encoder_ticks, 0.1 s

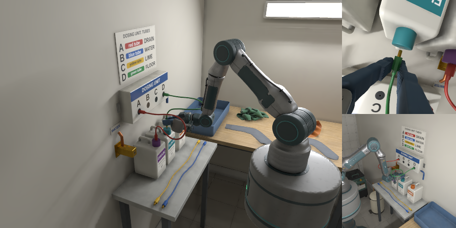R joints 22 48 121 -29 -66 4, 677 -139 1067, 96 9 -26, -10 100 -1, 15. Torso joints 327. Base. Camera 82 971 1712, 40 -81 -43, -90 -44 -1
2295,2597,3429,1721,1295,2095,15,327,0,0,2048

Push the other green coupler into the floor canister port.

2295,2612,3425,1723,1286,2090,0,327,0,0,2048
